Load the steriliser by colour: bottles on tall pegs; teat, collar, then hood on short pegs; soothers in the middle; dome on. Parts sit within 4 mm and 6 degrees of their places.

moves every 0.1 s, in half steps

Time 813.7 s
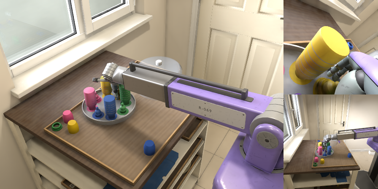C538 R469705522504600502512498599050t515512622i521577623m503577624r487572619l472574608e486652477

R501498499t500503499r500508500l500508499
R501486499t500504500l500504499
R503472500m501500500
R503448500
R503428500
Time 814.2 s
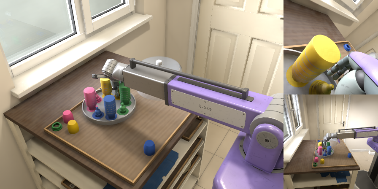C538 R469698522504600502512497599047t515516622i521579623m504579623r487578619l472580607e487648477

R503404500i500499500
R500394497t500497500i500503500m500503500r500504500l500504499
R485398481500496500500t500495500i500506500m500506500r500506500l500506499
R468412461500492500500
R451434439500488500500
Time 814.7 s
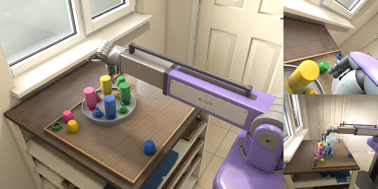C538 R464676517504600502509497600057t515512622i521584623m504584623r487584619l472585606e485628474

R440452424499486501500
R432468415499484501500
R430478414499484501500
R429486413499484501500
R427494411497484503500
